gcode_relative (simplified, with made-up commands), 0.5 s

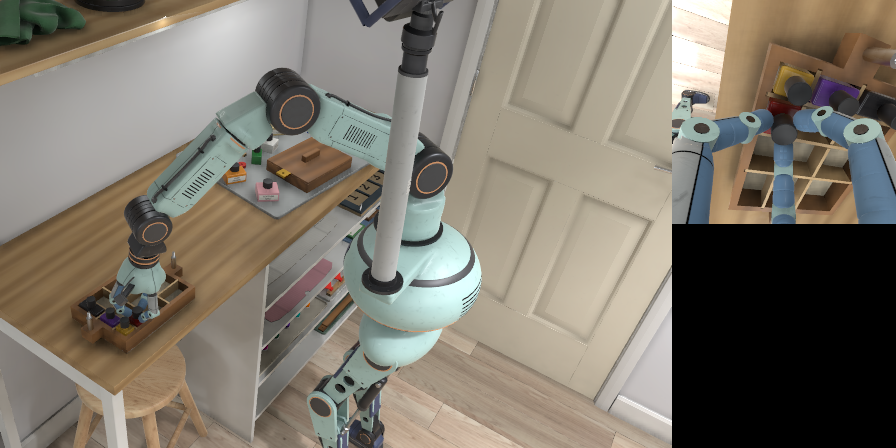R 335 527 65, 11 7 -99, 98 -18 10, 21, tips 0 -19 145, 16 9 145, -16 9 145. Base. Camera -457 1204 1115, 37 -71 -60, -83 -54 13

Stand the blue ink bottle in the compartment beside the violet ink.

G91 G1 X8.7 Y-39.0 Z43.8 A0.4 B0.3 C-3.8 S28.4
M100 (thumb) 0.0 -3.8 1.1
M100 (index) 4.7 2.2 1.1
M100 (middle) -4.3 3.1 1.1
